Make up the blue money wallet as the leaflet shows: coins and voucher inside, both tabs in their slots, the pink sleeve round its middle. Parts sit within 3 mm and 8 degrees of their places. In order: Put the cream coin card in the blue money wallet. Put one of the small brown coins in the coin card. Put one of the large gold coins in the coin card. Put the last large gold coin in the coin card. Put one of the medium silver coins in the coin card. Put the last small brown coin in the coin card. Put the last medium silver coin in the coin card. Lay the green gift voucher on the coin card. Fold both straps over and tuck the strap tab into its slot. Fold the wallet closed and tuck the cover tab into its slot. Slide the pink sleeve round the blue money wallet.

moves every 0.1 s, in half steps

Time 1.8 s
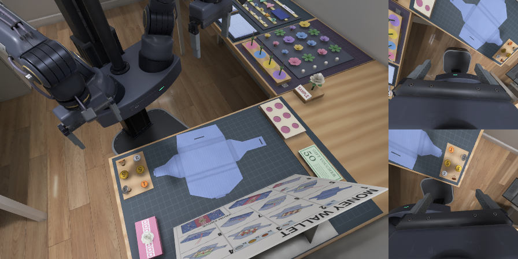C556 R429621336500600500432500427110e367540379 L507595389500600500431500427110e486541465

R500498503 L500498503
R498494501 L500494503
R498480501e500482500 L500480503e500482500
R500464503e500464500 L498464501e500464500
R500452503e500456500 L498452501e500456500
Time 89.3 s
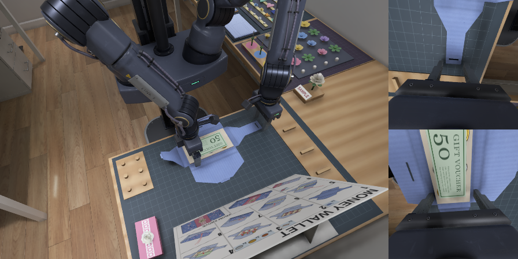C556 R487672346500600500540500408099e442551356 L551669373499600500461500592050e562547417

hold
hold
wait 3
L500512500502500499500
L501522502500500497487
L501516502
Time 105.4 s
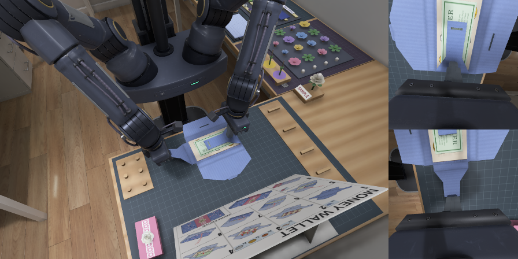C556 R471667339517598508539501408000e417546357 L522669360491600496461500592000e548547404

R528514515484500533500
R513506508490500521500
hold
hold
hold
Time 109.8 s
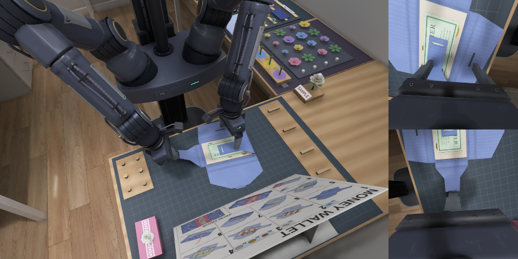C556 R476665338533594508522500403000e414548355 L522670360502600495462505592099e540546401

R518482502
R523476506
R530472508500498497500
R534476510503500493500
R536486509501500492500
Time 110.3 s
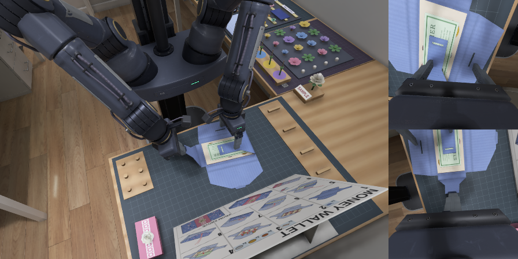C556 R483659340536593508521500402000e416545358 L522670360502600495462505592099e540546401

R533506509501500494500
R527524508502500496500
R521536505500500500500
R515540504
R512538504497500507500
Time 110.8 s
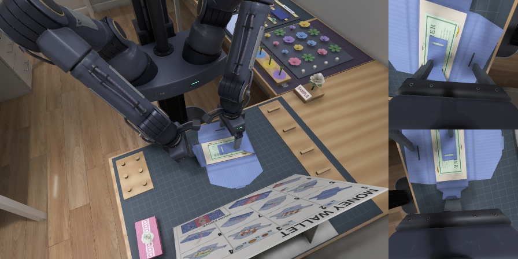C556 R489667341537592509521500402000e422550353 L522670360502600495462505592099e540546401

R510530503498500511500
R510518503496500515500
R507506503496500515500
R505500504497500510500
hold
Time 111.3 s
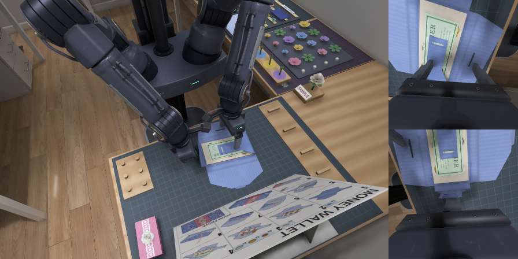C556 R491670341527596506521500402000e434550355 L522670360502600495462505592099e540546401

hold
hold
hold
R506496501500500503500
R510492503499500508500
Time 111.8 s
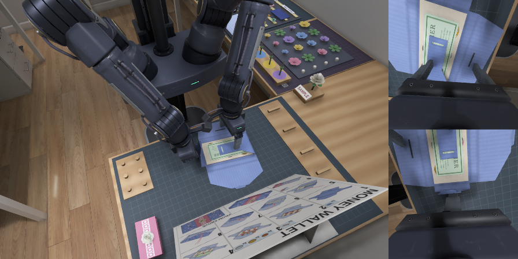C556 R491670341525597506521500402000e435549356 L522670360502600495462505592099e540546401

R512490504497500510500
R513492505497500510500
R513494505499500508500
R513496505499500508500
R512498504499500508500
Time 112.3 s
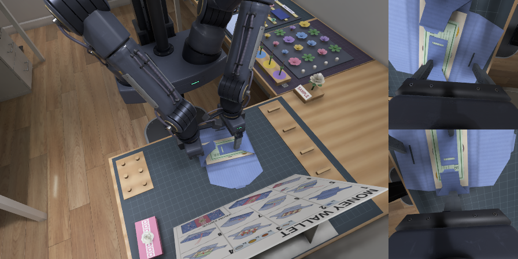C556 R495668342516599504522500402000e443547360 L522670360502600495462505592099e540546401

R510500503499500508500
R500498500498500501500
R489496498501500494500
R481500497502500489500
R479502498504500488500
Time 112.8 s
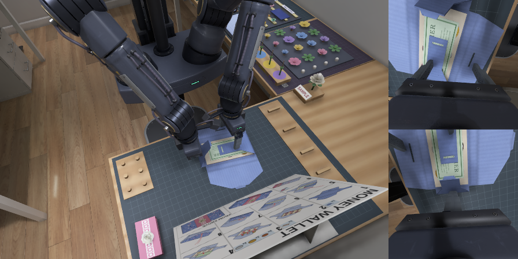C556 R493668342519598504522500402000e441547359 L522670360502600495462505592099e540546401

R476498497503500490500
R474492494501500494500
R474488494500500497500
R478486496
R486492500
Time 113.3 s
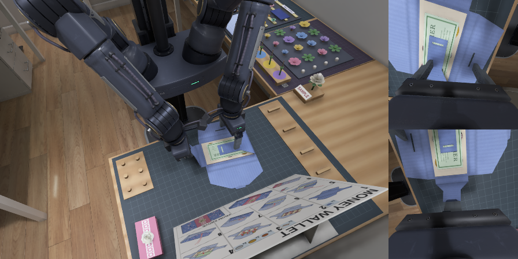C556 R486666340523597505522500402000e432546358 L522670360502600495462505592099e540546401

hold
R500500500
hold
R501502502500500497500
R507514503504498485500
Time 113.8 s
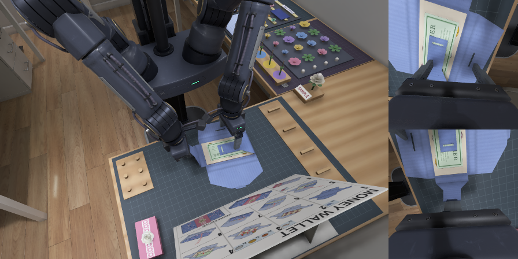C556 R486666340524597505522500402000e431546358 L522670360502600495462505592099e540546401

R512524504506498474500
R514522502503500481500
R518516505500500497500
R516510506496500515500
R513504505494500526500
